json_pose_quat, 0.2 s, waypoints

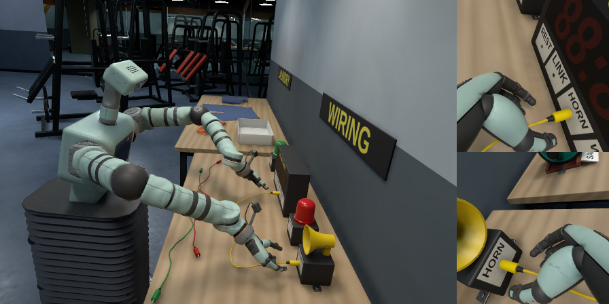R 733 -389 56, 83 34 -45, 16 -90 -40, 31, tips 13 10 104, 13 70 105, 6 36 62. L 716 43 61, 78 -31 -54, -1 -87 50, 31, tips 12 -10 104, 13 -69 105, 6 -37 62. Base. Camera 579 -1120 652, -2 93 -36, 100 4 6
{"right": {"position": [0.733, -0.389, 0.056], "rotation": [0.216, -0.851, 0.030, -0.477], "gripper": 0.031, "thumb": [0.013, 0.010, 0.104], "index": [0.013, 0.070, 0.105], "middle": [0.006, 0.036, 0.062]}, "left": {"position": [0.716, 0.043, 0.061], "rotation": [0.233, 0.869, 0.109, 0.422], "gripper": 0.031, "thumb": [0.012, -0.010, 0.104], "index": [0.013, -0.069, 0.105], "middle": [0.006, -0.037, 0.062]}, "base": [0.000, 0.000, 0.000]}

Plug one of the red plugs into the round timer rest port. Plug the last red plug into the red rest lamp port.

{"right": {"position": [0.701, -0.385, 0.074], "rotation": [0.218, -0.853, 0.034, -0.472], "gripper": 0.030, "index": [0.013, 0.069, 0.105]}, "left": {"position": [0.680, 0.063, 0.080], "rotation": [0.235, 0.869, 0.108, 0.422], "thumb": [0.012, -0.009, 0.104]}}
